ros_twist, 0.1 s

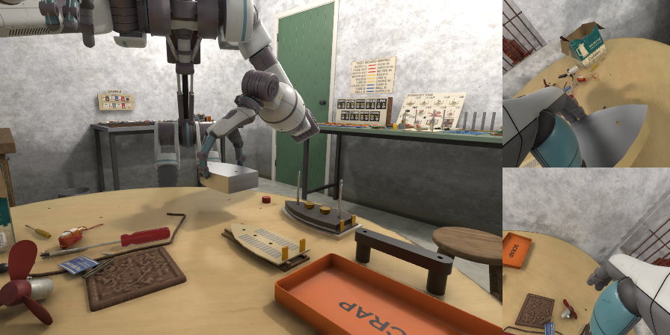R 613 -212 423, 0 0 -100, 100 0 0, 119, tips 21 -14 152, 30 130 154, 6 130 155. L 444 73 122, -1 0 -100, -43 90 1, 104, tips 21 3 153, 30 -121 155, 6 -122 154. Base. Camera 1236 -54 291, -95 25 -21, 25 97 0

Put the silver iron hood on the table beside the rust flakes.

right_twist: {linear: {x: 0.000, y: 0.000, z: 0.000}, angular: {x: 0.00, y: 0.00, z: 0.00}}
right_gripper: {position: 0.119}
right_thumb: {thumb_x: 0.000, thumb_y: 0.000, thumb_z: 0.000}
right_index: {index_x: 0.000, index_y: 0.000, index_z: 0.000}
right_middle: {middle_x: 0.000, middle_y: 0.000, middle_z: 0.000}
left_twist: {linear: {x: -0.007, y: -0.001, z: -0.197}, angular: {x: 0.00, y: 0.00, z: 0.00}}
left_gripper: {position: 0.089}
left_thumb: {thumb_x: -0.004, thumb_y: 0.040, thumb_z: -0.003}
left_index: {index_x: 0.010, index_y: -0.019, index_z: -0.005}
left_middle: {middle_x: 0.000, middle_y: 0.000, middle_z: 0.000}
cmd_vel: {linear: {x: 0.000, y: 0.000}, angular: {z: 0.00}}
